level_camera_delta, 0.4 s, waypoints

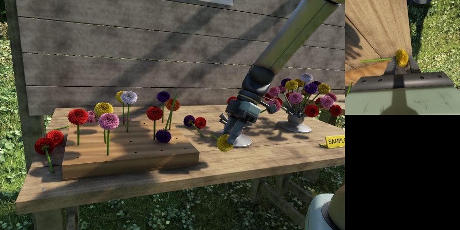R 193 267 643, -38 89 -23, 21 -16 -96, 34. Base. Camera 349, 2 30 95, 100 -8 0

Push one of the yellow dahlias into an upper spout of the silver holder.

R515451555506452488496 B500500500
